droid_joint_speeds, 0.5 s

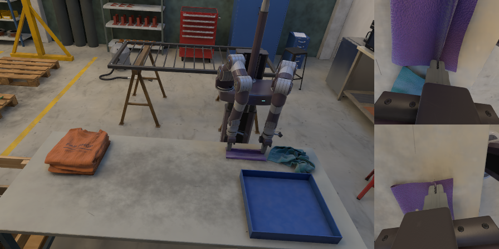R joints -13 45 57 91 0 -13 103, 289 -137 844, 0 0 -100, -100 0 0, 2. L joints -22 54 40 100 0 -14 -69, 299 94 845, 0 0 -100, -100 1 0, 2. Torso joints 869. Base. Camera 1579 -443 1952, -81 1 -58, -2 100 5

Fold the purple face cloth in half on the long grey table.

[0.00, 0.01, 0.01, -0.01, -0.01, -0.01, 0.01, 0.83, -0.01, 0.02, 0.02, -0.01, -0.01, -0.04, 0.02, 0.82, 0.000, 0.000, 0.000, 0.000]
